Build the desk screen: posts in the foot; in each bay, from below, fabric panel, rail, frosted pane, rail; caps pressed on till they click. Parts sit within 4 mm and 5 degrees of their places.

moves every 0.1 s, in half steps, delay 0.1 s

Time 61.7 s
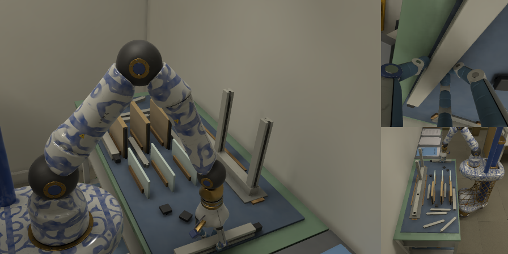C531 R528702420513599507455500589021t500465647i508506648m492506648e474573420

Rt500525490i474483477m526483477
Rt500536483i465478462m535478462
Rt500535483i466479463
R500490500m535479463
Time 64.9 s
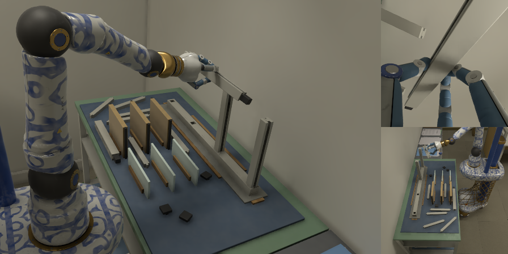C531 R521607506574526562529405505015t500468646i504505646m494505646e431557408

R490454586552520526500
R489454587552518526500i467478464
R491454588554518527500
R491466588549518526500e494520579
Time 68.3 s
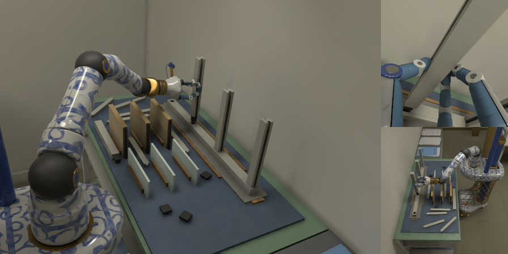C531 R515654571590513542542497409015t500468646i504505646m494505647e433603481

R500508500
R501508498
R501508498
R500508500
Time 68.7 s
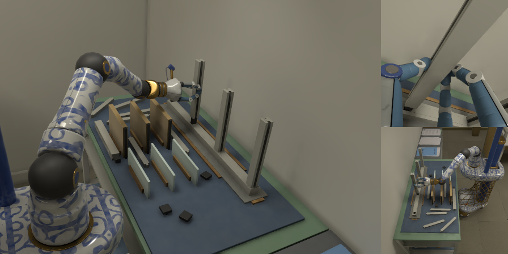C531 R515656571590513542542497409015t500468646i504505646m494505647e433604482

R498510499
R499510497
R501508498
R500508500
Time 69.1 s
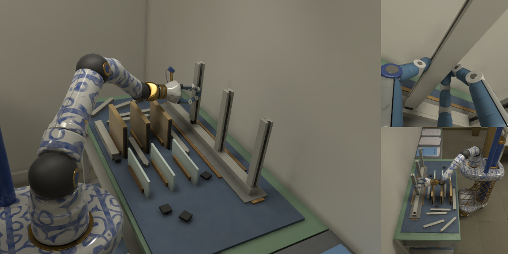C531 R515659571590513542542497409015t500468646i504505646m494505647e433605482

R500508500
R500508500
R501508498
R499508497
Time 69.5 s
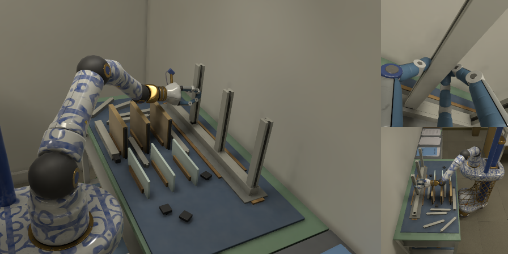C531 R515661572590513542542497409015t500468646i504505646m494505647e433607483

R498508499
R500508500
R500508500
R500508500
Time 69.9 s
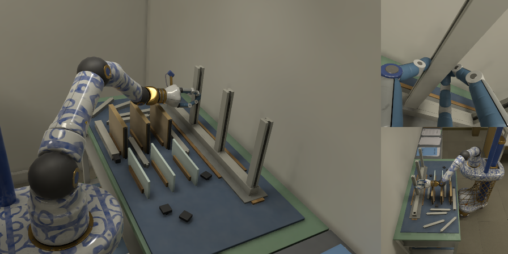C531 R515663571590513542542497409015t500468646i504505646m494505647e433608484

hold
R501504498
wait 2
R500506500t500528488i470480471m531480471
R500508500t500512496i486490490m515491490
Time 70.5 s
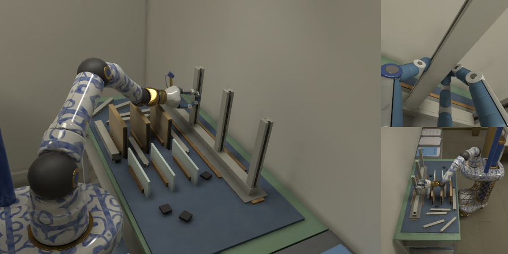C531 R515664571590513542542498409015t500468646i504505646m495505646e433609484

Rt500499500i499500500m500500501
Rt500499500i501501500m499500500
Rt500499500i501501500m499501500
Rt500499500i501501499m498500499
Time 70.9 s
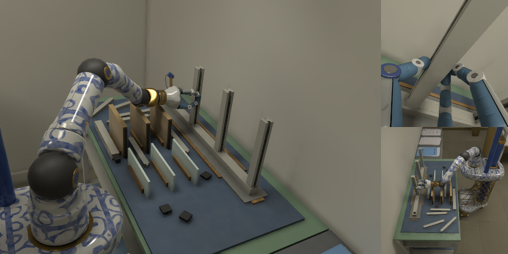C531 R515664571590513542542498409020t500466646i507507647m493507648e433609484

Rt500497500i503502499m496502499
Rt500489500i513506499m486506499
Rt500481500i523511500m474513499
R498498499t500480501i527513501m473514500
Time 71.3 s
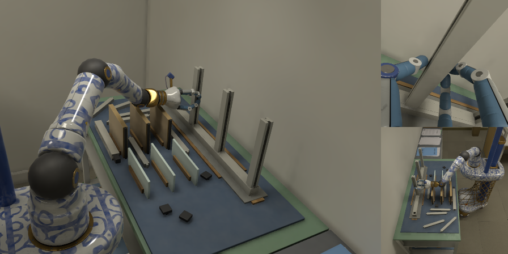C531 R515665571590513542542497409027t500462646i510508646m489508647e433609484

R488486493t500489500m481510500
R474472489501498498500t500505500i501499500m502498500
R458466482493494496500t500512500i495497500m504497500e465458481
R445468475483490493500t500512500i495497499m509495500e459448476
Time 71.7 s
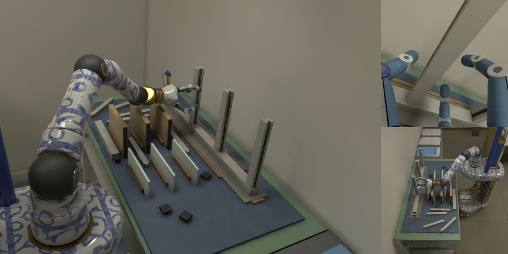C531 R512662570590512542543497410073t500446646i534520647m465520647e431606483

R443476472471484487500t500512500i496498500
R449486473462478482500t500512500
R452492474455474478500t500512500
R452494474451472476500t500503499i494496498m506496498
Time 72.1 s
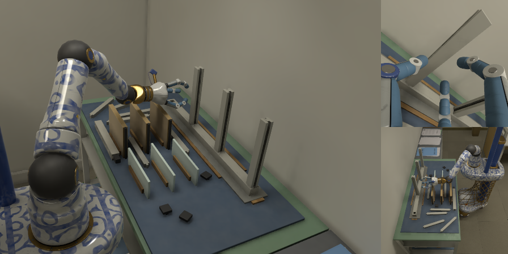C531 R499657564584514553554470422049t500464647i527516647m474516647e423594477

R455494474454470475500t500510496i484490493m516490493
R453494473454468475500t500501500i499499500m500499500
R453494473454470475500t500508499i494497498m505497498
R456494472455470474500t500499502i509506503m491506503
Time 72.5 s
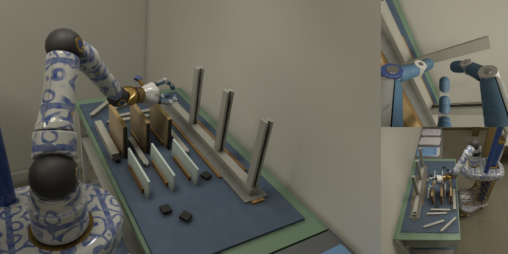C531 R488656558573520565560436453032t500471645i518510644m482510644e419584468

R456496472456468472500m494504502
R457494470456468472500i507504502
R457494470456468472500
R457496470459468471500
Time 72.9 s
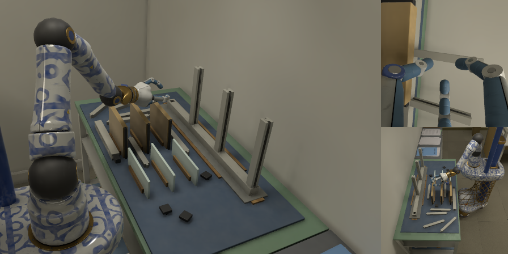C531 R478655552561530573550414493042t500471646i525515646m475515646e416576459

R460500469460466469500
R462502469460466469500
R463502467461464470500e494476456
R466504466461464470500e496478457
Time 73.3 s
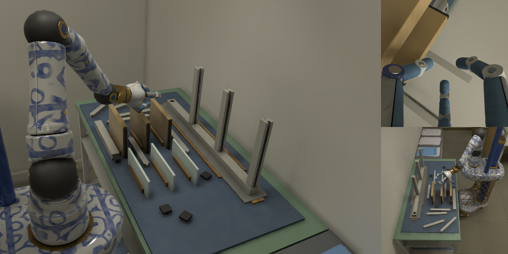C531 R469655546551539577529408527043t500471646i526515646m475515646e415569449

R468506467461464470500
R470506468463464471500
R471504466464462469500
R474504463464462469500
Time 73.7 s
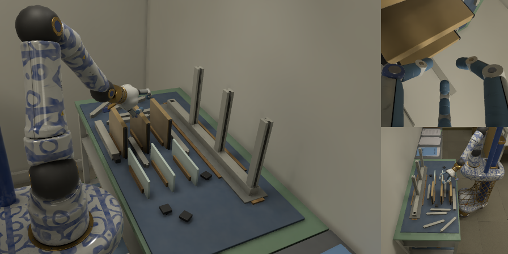C531 R461657537538552576491420559043t500471646i526515646m475515646e415565440

R478506461464462469500
R479508455464462469500
R482510449461464472500
R486512442456466476500
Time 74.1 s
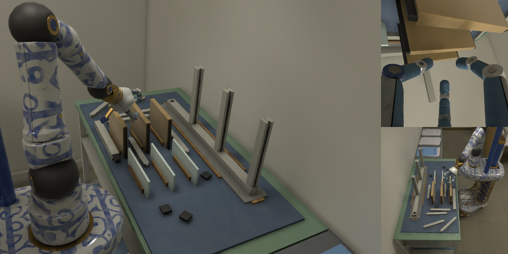C531 R455659527530565570454445570043t500471646i526515646m475515646e417561431

R489512440455466478500
R491516441457462479500
R495522441459460483500
R500526441461462488500
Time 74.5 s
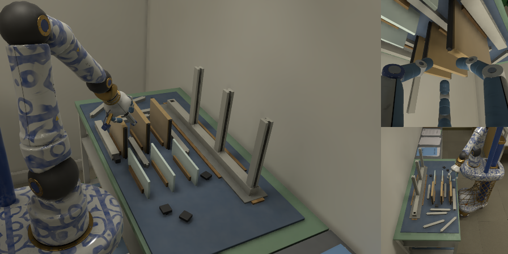C531 R452663513524581554427478565043t500471646i526515646m475515646e415559423

R500532445467478503500
R497540451473498520500
R493546462484518534500
R490548472495534543500
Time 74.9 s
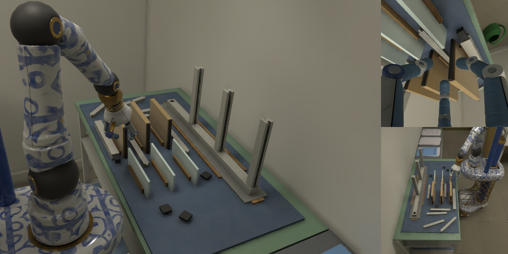C531 R451672501512592537421486560043t500471646i526515646m475515646e422558422

R490548481503538545500
R490544488507534542500
R494532494508526532500
R498520499507518520500
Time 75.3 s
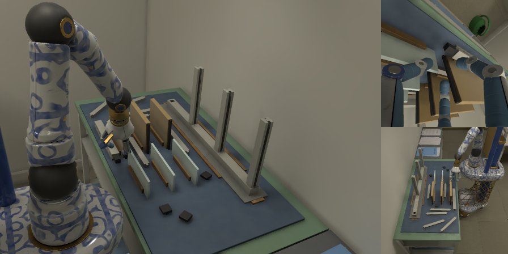C531 R448682498492592538447463577043t500471646i526515646m475515646e425560430

R500510500
R500502500501502503500
hold
R501500498
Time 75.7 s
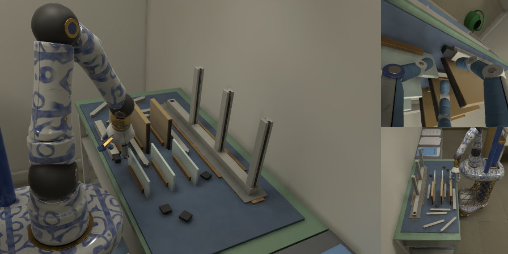C531 R448683498489590541454459578043t500471646i526515646m475515646e427561433

hold
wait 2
Rt500509502i498499502m502499502
Rt500529501i494499505m504497505
Rt500548493i490498508m508495508
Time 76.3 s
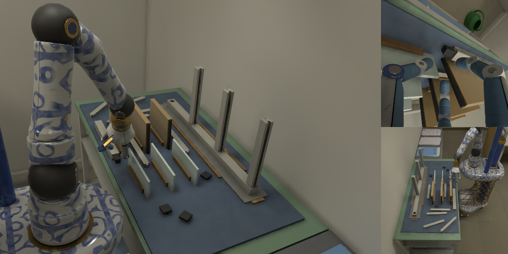C531 R448684497489590541454459578042t500472647i526515647m475515647e427561433

Rt500553482i488497506m510493507
Ri490497504m508495504
hold
Rt500507495
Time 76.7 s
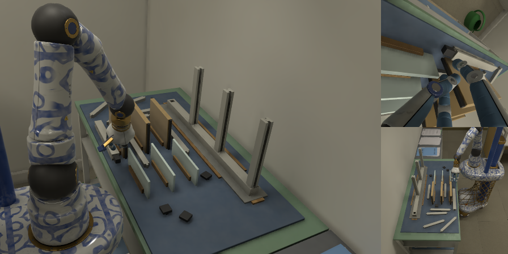C531 R448684497489590541454459578030t500527635i516514655m481510656e427561433

Rt500504497
R500500500t500501499m501499500
R500508500
R500520500i500501500
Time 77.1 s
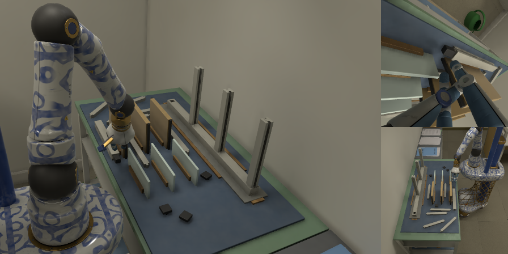C531 R448684497489590541454459578031t500534629i513512656m484509656e427561433

R503536499e495516543
R503550499
R500556500502502501500i500500499
R500554500
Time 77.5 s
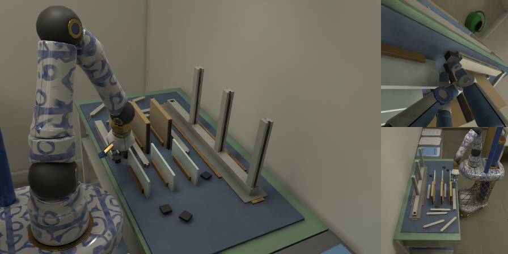C531 R448691498489590541454459579030t500533630i513513656m485508656e427564442

R501540498
R500524500i501500500
R498510504
R495502509
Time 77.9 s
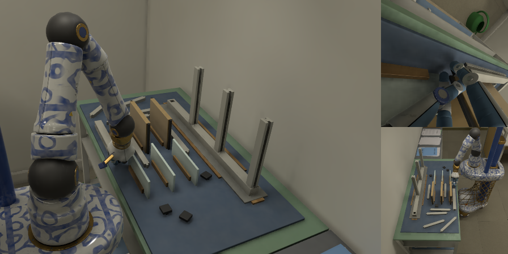C531 R448701498489590542455458579029t500533630i512512655m485508656e427570452

R491500516
R488500523
R484500530i498500500
R481500535m499501500
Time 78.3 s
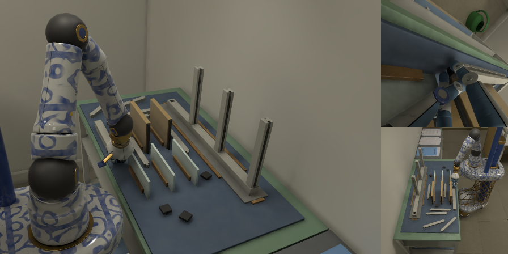C531 R446701501489590542455458579029t500533630i513511655m485508656e426571453

R483498532
R486498526i499503500m499502500
R491500518m500501500
R495498509m502501499
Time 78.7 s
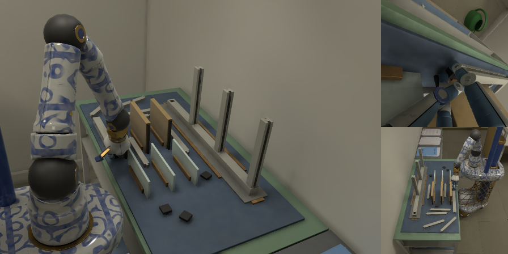C531 R443701508489590542455458579029t500533630i512511655m483508656e424572455

R503496495i500503501m502500499
R509492482
R516480470i500501500
R519464465i501499500
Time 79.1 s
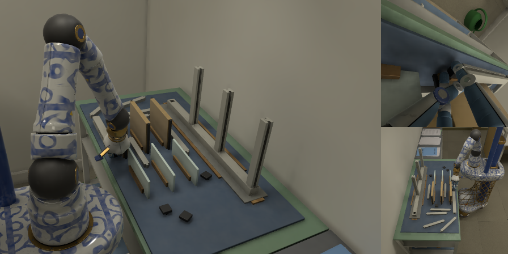C531 R443700507489590542455458579031t500533630i513515656m485508655e425571454

R516444470i500498499
R510428481i500498499
R506424489i499499499
R502428496t500501499i504502501m500500501
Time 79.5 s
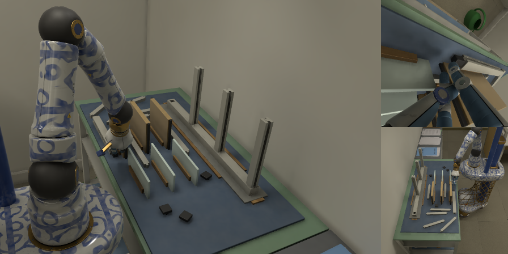C531 R446688501489590542455457578027t500533630i509510655m485508655e427563439

R502448501
R502468501
R501484503t500500501
Ri499500499
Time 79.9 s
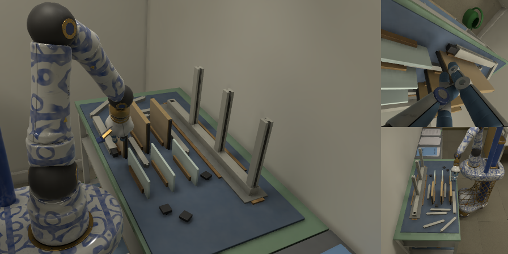C531 R447677500489590542455458579028t500534629i510511655m485509656e427559427

Ri499500499m499500500
Ri499499499
Ri505502501
Rt500485511i514507503m491505501
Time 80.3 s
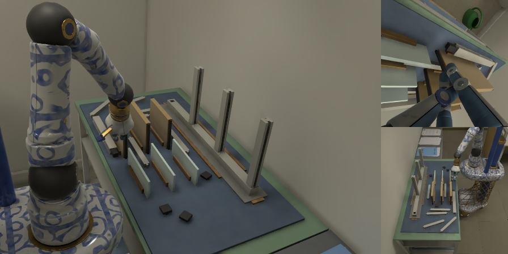C531 R447676500489590542455458579025t500533630i506509654m485508656e427559426

Rt500455524i532517503m473516501
Rt500423525i550526498m457526496
Rt500403508i550525494m454528491
Rt500429496i543522489m465521489
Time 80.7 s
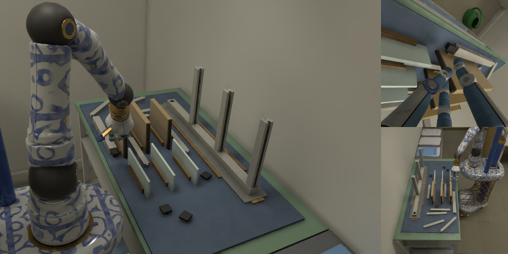C531 R447676500489590542455458579038t500494653i528519658m464520657e427559426

hold
Rt500483493
hold
R500498500t500498498i501500498m501499500
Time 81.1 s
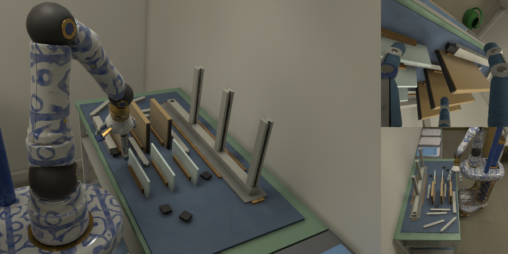C531 R447676500489590542455458579142t500423649i568539649m430541647e427559426

R498490499t500507499i494496499m507496500
R495482502500504500500t500513500i491494500m510494500
R485476503498512499500t500512500i491495500m509494500
R472474505496520500500t500509500i491495500m509495500
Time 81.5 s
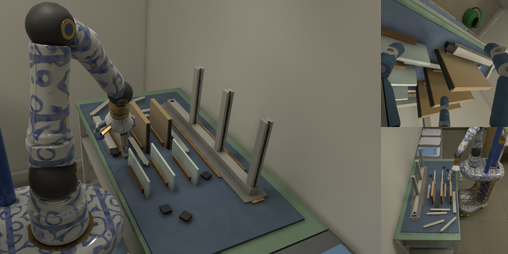C531 R446674501489590542456458579132t500426647i564537647m436537647e427559424

R460474508496530500500t500505500i491495500m510494500
R453478511496536498500t500504500i491495500m510495500
R448482513496540500500t500505500i491495500m509495500
R442488514496544500500t500506500i491495500m510494500
